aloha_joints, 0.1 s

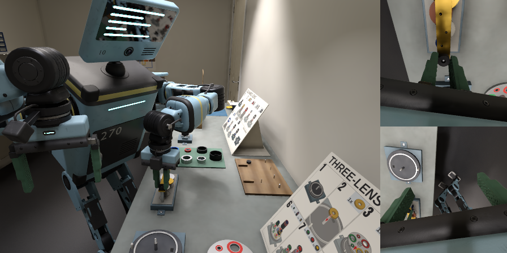R joints 145 68 -95 110 -71 107 -99, 420 -369 269, 0 0 -100, -60 -80 0, 110. L joints 119 1 -94 96 93 -85 -155, 397 -79 91, 0 0 -100, 94 35 0, 20. Torso joints 421. Base. Camera 836 -526 514, -56 76 -34, 81 59 1
[2.068, 0.023, -1.643, 1.682, 1.617, -1.491, -2.698, 0.18, 2.530, 1.192, -1.660, 1.918, -1.245, 1.871, -1.726, 1.00, 0.421, 0.000, 0.000, 0.000]

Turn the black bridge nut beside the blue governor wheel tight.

[2.073, 0.023, -1.659, 1.680, 1.624, -1.476, -2.393, 0.27, 2.523, 1.193, -1.665, 1.920, -1.249, 1.865, -1.726, 1.00, 0.423, 0.000, 0.000, 0.000]
